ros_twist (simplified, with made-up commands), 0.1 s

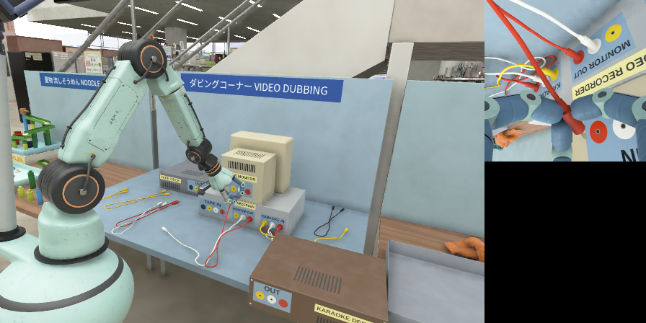R 485 -209 154, 42 -41 -81, 91 25 34, 8, tips 0 -11 131, 12 7 133, -10 3 131. Base. Camera -439 -662 622, 86 41 -29, 44 -90 4

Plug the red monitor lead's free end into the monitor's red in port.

twist: {linear: {x: 0.057, y: -0.029, z: -0.012}, angular: {x: 0.00, y: 0.00, z: 0.09}}
gripper: {position: 0.000}
thumb: {thumb_x: 0.000, thumb_y: 0.000, thumb_z: 0.000}
index: {index_x: 0.000, index_y: 0.000, index_z: 0.000}
middle: {middle_x: 0.000, middle_y: 0.000, middle_z: 0.000}
cmd_vel: {linear: {x: 0.000, y: 0.000}, angular: {z: 0.00}}
